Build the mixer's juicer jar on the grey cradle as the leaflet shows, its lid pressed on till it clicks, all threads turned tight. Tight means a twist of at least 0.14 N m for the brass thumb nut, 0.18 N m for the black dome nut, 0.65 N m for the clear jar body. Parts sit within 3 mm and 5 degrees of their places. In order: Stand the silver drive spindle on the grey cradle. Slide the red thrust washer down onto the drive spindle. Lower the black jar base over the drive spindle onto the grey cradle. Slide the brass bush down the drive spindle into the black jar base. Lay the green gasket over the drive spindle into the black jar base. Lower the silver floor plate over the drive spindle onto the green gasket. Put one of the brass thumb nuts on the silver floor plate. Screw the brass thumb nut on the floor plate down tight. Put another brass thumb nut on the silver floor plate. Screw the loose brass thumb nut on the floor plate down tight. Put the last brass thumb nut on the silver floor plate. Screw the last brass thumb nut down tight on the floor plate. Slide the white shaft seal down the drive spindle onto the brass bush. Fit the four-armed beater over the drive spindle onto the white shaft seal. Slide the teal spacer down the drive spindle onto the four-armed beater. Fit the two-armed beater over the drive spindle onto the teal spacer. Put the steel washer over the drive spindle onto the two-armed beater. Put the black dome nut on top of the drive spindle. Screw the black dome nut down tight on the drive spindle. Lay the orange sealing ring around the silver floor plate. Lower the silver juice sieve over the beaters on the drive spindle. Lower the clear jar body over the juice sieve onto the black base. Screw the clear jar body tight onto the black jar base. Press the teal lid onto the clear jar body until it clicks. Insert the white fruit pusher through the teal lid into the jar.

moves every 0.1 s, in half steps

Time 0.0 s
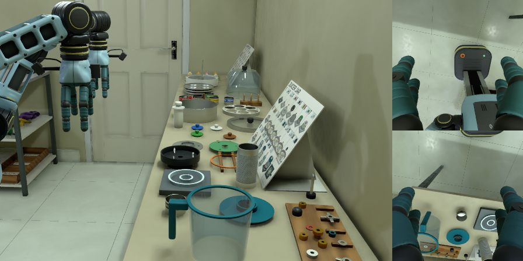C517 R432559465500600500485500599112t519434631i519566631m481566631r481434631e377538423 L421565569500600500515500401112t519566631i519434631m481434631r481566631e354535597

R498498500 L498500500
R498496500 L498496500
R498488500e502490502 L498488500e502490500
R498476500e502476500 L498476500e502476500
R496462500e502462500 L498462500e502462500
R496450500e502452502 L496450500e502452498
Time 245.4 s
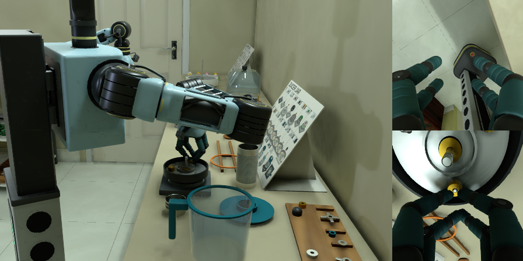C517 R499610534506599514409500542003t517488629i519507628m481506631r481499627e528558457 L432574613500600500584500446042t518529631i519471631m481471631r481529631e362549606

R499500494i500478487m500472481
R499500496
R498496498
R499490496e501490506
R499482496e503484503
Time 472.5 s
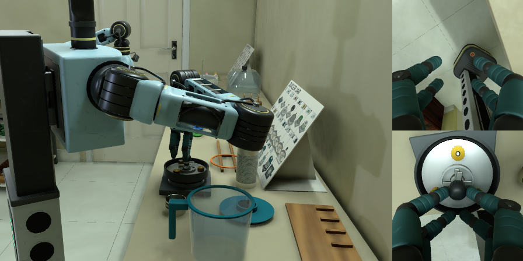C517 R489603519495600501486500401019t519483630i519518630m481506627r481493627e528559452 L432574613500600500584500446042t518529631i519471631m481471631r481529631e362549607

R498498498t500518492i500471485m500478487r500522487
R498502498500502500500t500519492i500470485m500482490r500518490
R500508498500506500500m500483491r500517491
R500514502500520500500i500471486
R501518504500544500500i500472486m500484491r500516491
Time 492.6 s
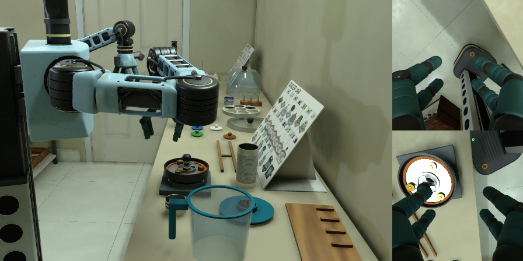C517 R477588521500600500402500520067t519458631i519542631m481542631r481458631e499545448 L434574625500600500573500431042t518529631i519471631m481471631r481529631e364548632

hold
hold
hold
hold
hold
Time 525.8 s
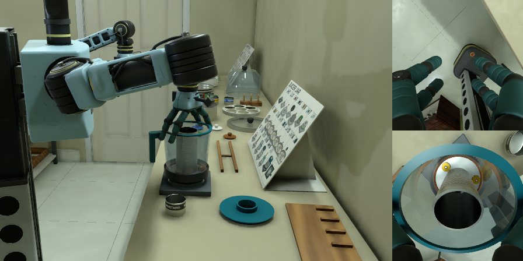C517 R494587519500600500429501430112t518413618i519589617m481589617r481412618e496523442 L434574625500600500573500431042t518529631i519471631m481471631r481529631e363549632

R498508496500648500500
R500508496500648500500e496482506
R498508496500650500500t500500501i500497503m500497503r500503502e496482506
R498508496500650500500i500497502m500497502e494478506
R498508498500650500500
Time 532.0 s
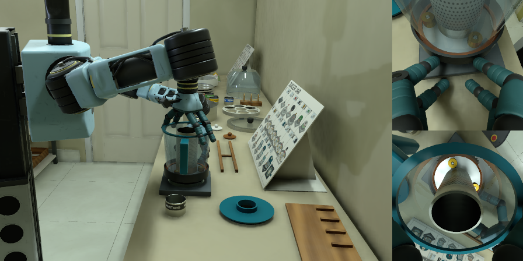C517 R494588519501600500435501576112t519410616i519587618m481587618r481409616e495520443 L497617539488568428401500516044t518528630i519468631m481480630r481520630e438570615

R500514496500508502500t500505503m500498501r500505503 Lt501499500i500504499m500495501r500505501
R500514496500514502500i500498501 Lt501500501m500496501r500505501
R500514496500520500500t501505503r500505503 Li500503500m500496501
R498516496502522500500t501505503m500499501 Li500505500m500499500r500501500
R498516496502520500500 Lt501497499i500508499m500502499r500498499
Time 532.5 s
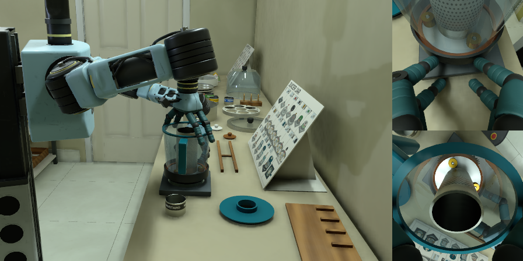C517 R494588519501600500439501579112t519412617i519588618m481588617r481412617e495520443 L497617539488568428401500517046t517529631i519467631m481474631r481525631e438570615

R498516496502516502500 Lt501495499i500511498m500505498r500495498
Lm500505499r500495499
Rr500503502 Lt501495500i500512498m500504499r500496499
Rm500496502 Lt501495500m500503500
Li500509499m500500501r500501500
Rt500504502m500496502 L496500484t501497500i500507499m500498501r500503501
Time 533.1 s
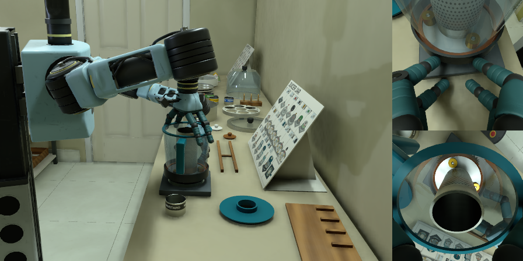C517 R494588519501600500442501582112t519412617i519588617m481588618r481412617e495520443 L497617539488568428401500516042t517528630i519469631m481480630r481520629e438570615

Rm500497502 Lm500496500r500504501
Lt501498500i500505500m500495500r500505501
R498516496500512502500 Lt501499501
R498516496500516502500t499503502m500497502 Li500504500m500497501r500503501
R498516496502520502500 Lt502498500i500506499m500500501r500501500
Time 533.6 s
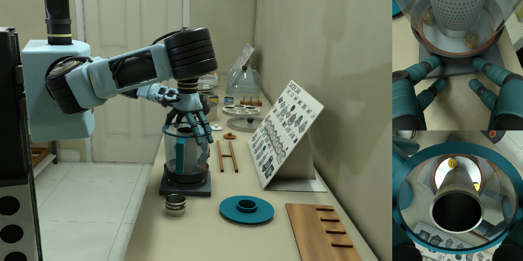C517 R494588519501600499445501583112t518412617i519588617m481588617r481412617e495520443 L497617540488568428401500517042t517527631i519469631m481475630r481525631e438570615

R498516496502520500500
Lt502499500i500505500m500501500
Rt501504503 Li500504500m500499500
Lt501500501r500501501
Ri500498502
Li500503500m500499500
R498514496t501505504 Lt502501501m500499500r500501500
Ri500496503
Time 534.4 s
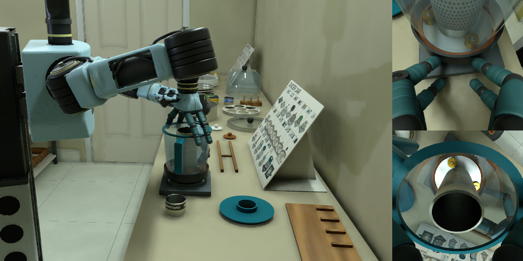C517 R494588519501600500448501585112t518410616i519590616m481588617r481412617e495520443 L497617540488568428401500517041t517527630i519470631m481474631r481526631e438570615

Rt501506504
R496512496502506502500i500495503 L496500484t501501501m500499500
R496512496502500502500t501507504i500495503 L496500488t501502501i500501500m500498500r500502500
R496510496502496502500t501506504i500495503 L498500496t501504501i500499500m500496500r500504500
R496506496 L500500506t501505501m500495500r500504500
R496504496502492502500 L502500520i500499500
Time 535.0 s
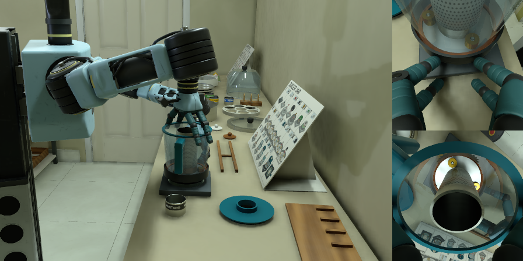C517 R494588519501600500446501584112t519412618i519589617m481588617r481412618e495520443 L497617540488568428401500517045t518530631i519469631m481471631r481529631e437570616

R496502496500470502500t500505503 L505500540t501502500i500499500m500498500r500502500
R498502496500458502500t499505503 L507500550
R498504498500464500500 L507500548
R498498496t499496498i500503498m500504497r500495497 L505498538
R498482496502492500500t499495497i500504498m500505497r500494496
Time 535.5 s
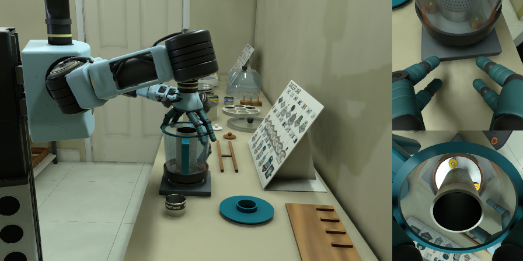C517 R494588519500600499431501572112t519412617i519589617m481589617r481411617e495521443 L499617548488568428401500516048t519532631i519468631m481469631r481531631e436569618

R498464496t499495497i500505497m500506496r500494496
R498446498t500496497i500503497 L500500502
R498440498
R498448500
R498460500
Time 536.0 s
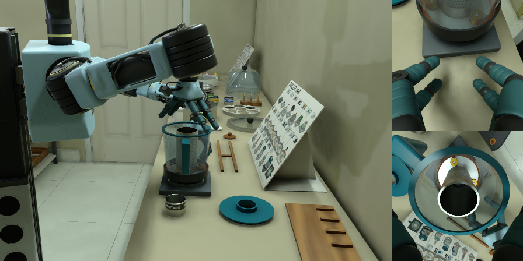C517 R494578518500600500430500571112t518406613i519594613m481595613r481405613e494518442 L499617549488568428401500516048t519532631i519468631m481469631r481531631e435569618

hold
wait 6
L498500498
hold
hold
hold
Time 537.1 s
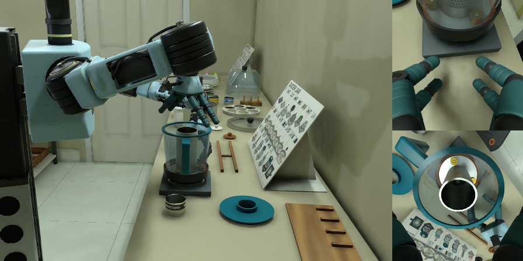C517 R494576518500600500430500571112t518406613i519594613m481595613r481405613e494517442 L499617549488568428401500516048t519532631i519468631m481469631r481531631e435569618

Rt500501500i500499500m500499501r500501501
Rt500506505i500494505m500494505r500506505
Rt500515511i500485511m500484512r500516512
Rt500523515i500477515m500476515r500524515
Rt500522513i500477514m500477514r500523514
Rm500484508r500516508
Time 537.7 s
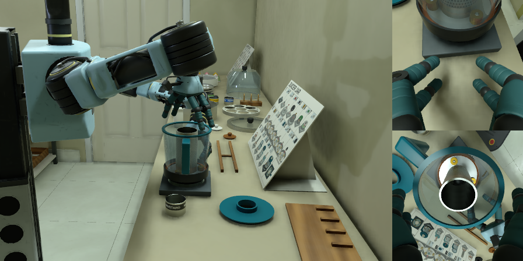C517 R494576518500600500430500571112t518427628i519575627m481574627r481426627e494517442 L499617549488568428401500516048t519532631i519468631m481469631r481531631e435569618

hold
hold
hold
R502486494t500510500i500490500m500490500r500510500 L502486512
R508476488500498500500t500512500i500488500m500487500r500513500 L503470528
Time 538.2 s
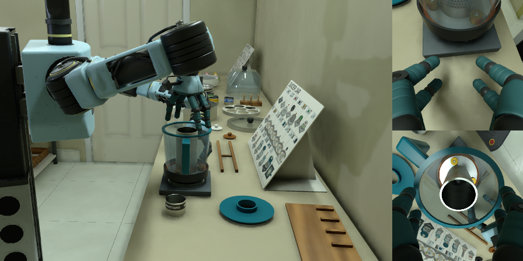C517 R494575518500600500430500571106t518439632i519562632m481562631r481438631e494517442 L499616550488568428401500516048t519532631i519468631m481469631r481531631e435569618

R525476475t500511499i500489499m500488500r500512500 L505448552
R541486459t500511500i500490499m500488500r500512500e489502466 L504432570502498500500
R561496439500496500500t500512500i500489500m500488500r500512500 L494420588506494498500
R578500422t500512500i500488500m500488500r500512500 L480416600510488498500
R590502410500494500500t500505500i500494500m500496500r500504500 L453418605518480498500e422442566
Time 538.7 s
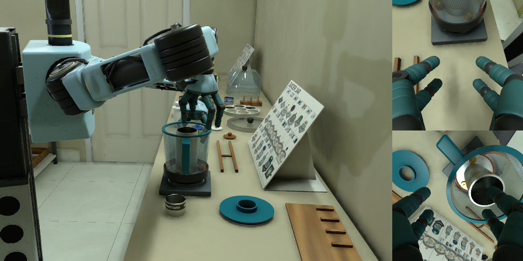C517 R506573508500600501428499570072t518457631i519545631m481544631r481456631e491518434 L499602566492571430401500512048t519532631i519468631m481469631r481531631e431563625

R598504404t500507500i500488500m500489500r500511500 L429426604524472499500
R600506402498494498500t500503500i500496500m500496500r500504500 L408438600530464501500
R600510402t500502500 L394448593534460503500
R596522406498494498500i500499500 L388454589536456505500
R590540412 L386456585538456507500
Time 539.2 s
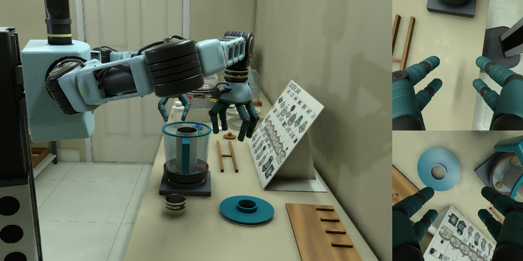C517 R526575489499600501426499567063t519461631i519540631m481539631r481461631e488524423 L481591587509585448401501485048t519532631i519468631m481469631r481531631e406550638

R572568428498496498500i500499500 L384456585538456511500
R553594445 L384458585538456513500
R533616467e504536494 L384458585536454515500
R516628482e508534502 L386460587536454517500
R504626492 L386460587536454521500
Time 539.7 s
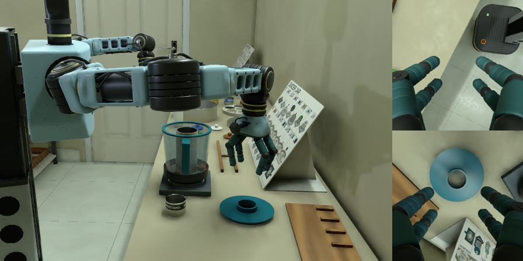C517 R535595480499600500425499566062t519461631i519539631m481539631r481461631e488531420 L458582605514596475411501455048t519532631i519468631m481469631r481531631e379540638

R500614498 L388460585533454523500
R498592500 L394462579529458523500
R498572500 L404464572525462523500
R498548500 L423472560522470521500
R498532500 L439478547518476516500e472498485
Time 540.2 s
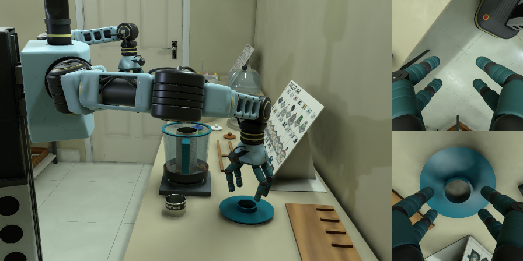C517 R535612480500600500425500566062t519461631i519539631m481539631r481461631e490536422 L439575620505600495426500433048t519532631i519468631m481469631r481531631e362535631

L457486531512482512500
R498508500 L472490519508488508500
hold
hold
hold
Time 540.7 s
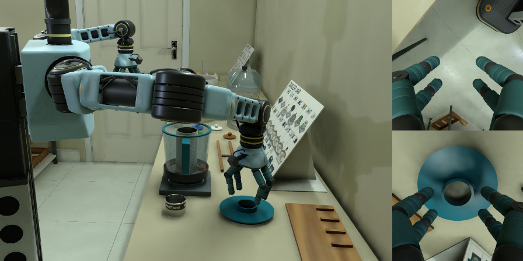C517 R535613480500600500425500566062t519461631i519539631m481539631r481461631e490537422 L434574624500600500431500428048t519532631i519468631m481469631r481531631e359535630

hold
R498512498
R498526498
R498534498
R498534498
R498528498
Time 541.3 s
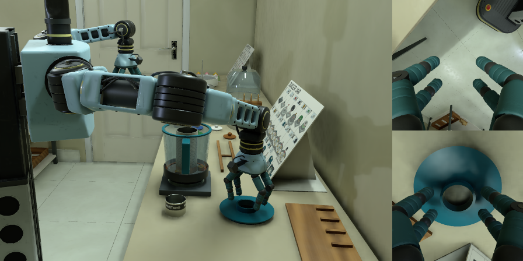C517 R535618480500600500425500566062t519461631i519539631m481539631r481461631e490539423 L434574624500600500431500428048t519532631i519468631m481469631r481531631e359535630

R498522498
hold
hold
hold
Rt500505500i500495500m500495500r500505500
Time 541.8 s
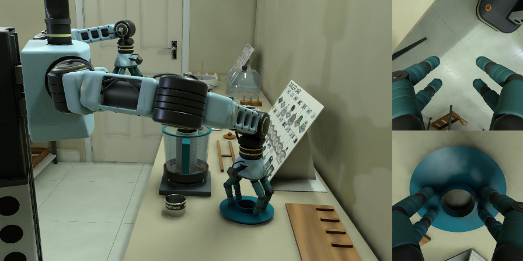C517 R535621480500600500425500566062t519461631i519539631m481539631r481461631e491540423 L434574624500600500431500428048t519532631i519468631m481469631r481531631e359535630

hold
Rt500505500i500495500m500495500r500505500
Rt500505500i500495500m500495500r500505500
Rt500505500i500495500m500495500r500505500
Rt500505500i500495500m500495500r500505500
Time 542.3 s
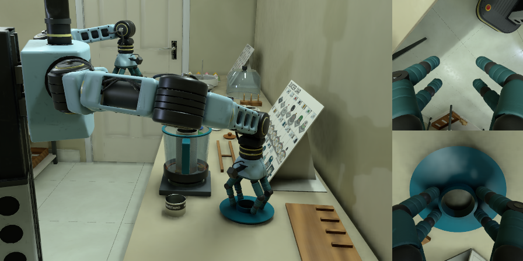C517 R535621480500600500425500566046t519469631i519532631m481532631r481468631e491540423 L434574624500600500431500428048t519532631i519468631m481469631r481531631e359535630

Rt500505500i500495500m500495500r500505500
Rt500505500i500495500m500495500r500505500
Rt500501500i500499500m500499500r500505500
Rt500503499i500496499m500496499r500504499
Rt500507498i500489497m500489497r500510497
Rt500511497i500482495m500482495r500516495
R498498500t500511497i500482495m500482495r500517495
R498492500
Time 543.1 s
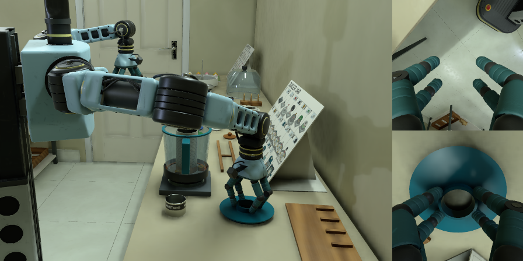C517 R535621480500600500425500566039t519473631i519528631m481528631r481473631e491540423 L434574624500600500431500428048t519532631i519468631m481469631r481531631e359535630

R498484500m500483496r500516496
R498474498
R498468498
R498468500
R498474500
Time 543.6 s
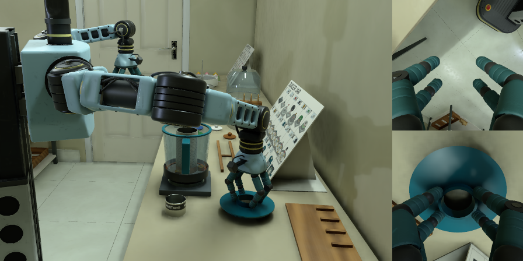C517 R535616480500600500425500566038t519473630i519528631m481528631r481473631e490538422 L434574624500600500431500428048t519532631i519468631m481469631r481531631e359535630

hold
R498490498
hold
hold
hold
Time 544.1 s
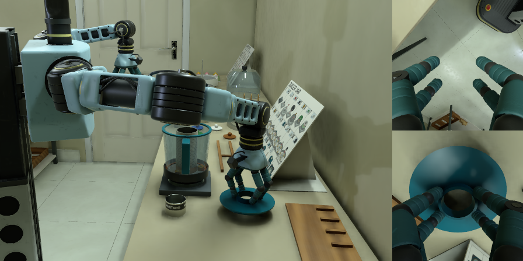C517 R535614480500600500425500566038t519473630i519528631m481528631r481473631e490538422 L434574624500600500431500428048t519532631i519468631m481469631r481531631e359535630

hold
R500480500
R500458500
R498426500
R498402500e492466494
R498378498e490458494
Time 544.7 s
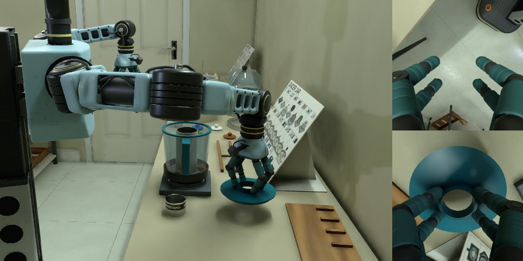C517 R535605480500600500425500566038t519473630i519528631m481528631r481473631e488535421 L434574624500600500431500428048t519532631i519468631m481469631r481531631e359535630

R498364500e490452498
R490358508
R482362518
R463378539
R444400561
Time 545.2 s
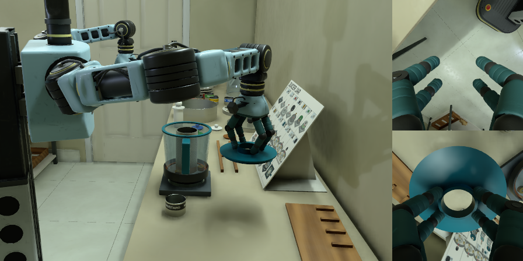C517 R533578482501600500425500566038t519473630i519528631m481528631r481473631e487526421 L434574624500600500431500428048t519532631i519468631m481469631r481531631e360535630

R424432582
R412458598
R403476606
R401484610e520468565
R399490610e520466571
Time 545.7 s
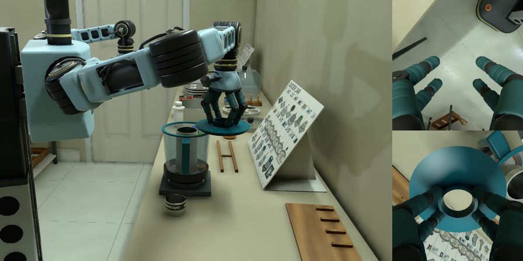C517 R518569499501600500425501566038t519473630i519528631m481528631r481473631e490519430 L434574624500600500431500428048t519532631i519468631m481469631r481531631e360535630

R401492606e518468576
R412494596e514472574
R424496580
R445508559
R461520537 L498498498
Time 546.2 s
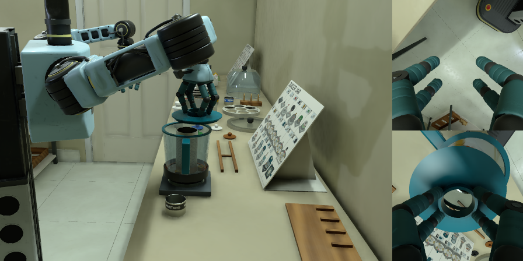C517 R500568520501600499425501566038t519473630i519528631m481528631r481473631e493514444 L434574624500600500431500428048t519532631i519468631m481469631r481531631e360536630

R480524520
R490522508
R496514500
hold
R498502498
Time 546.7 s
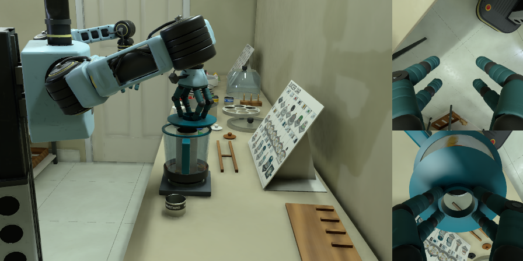C517 R498572523500600500425500566038t519473630i519528631m481528631r481473631e494515446 L434574624500600500431500428048t519532631i519468631m481469631r481531631e359536630

hold
hold
R490500488t500515496i501475492m501475492r501524492
R482500480t500518494i501470489m501471489r501528489
R479500473r501529489
R479502475
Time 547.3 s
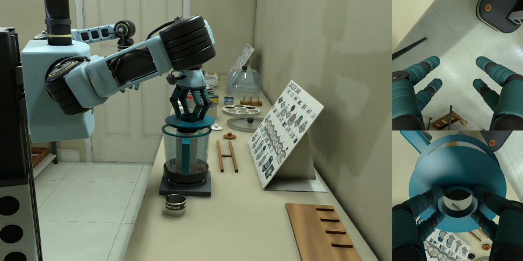C517 R496572521500600500425500566037t519474630i519527631m481527631r481473631e493515444 L434574624500600500431500428048t519532631i519468631m481469631r481531631e359536630

R484508482i501470489m501471489
R490512488
R496516494
R498518496
R498518498
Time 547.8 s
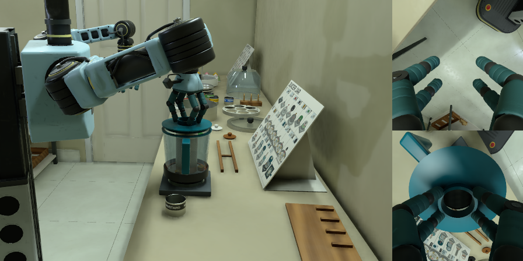C517 R494575519500600500425500566037t519474630i519527631m481527631r481474631e493516442 L434574624500600500431500428048t519532631i519468631m481469631r481531631e359536630

R498518498
R498518498
R500518498
R500516498
R500522498
